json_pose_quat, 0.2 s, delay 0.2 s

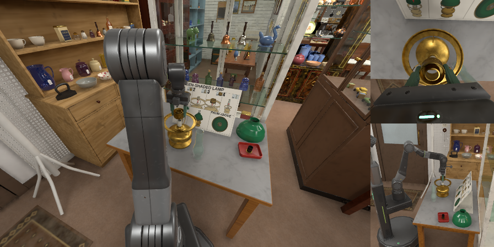R 513 -225 208, 0 0 -100, -60 -80 0, 56. Camera -89 -32 643, 73 -28 -62, -36 -93 0
{"arm": {"position": [0.513, -0.225, 0.208], "rotation": [0.000, 0.950, -0.313, -0.001], "gripper": 0.056}}

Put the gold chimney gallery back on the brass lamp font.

{"arm": {"position": [0.512, -0.227, 0.191], "rotation": [0.002, 0.950, -0.313, -0.001], "gripper": 0.047}}
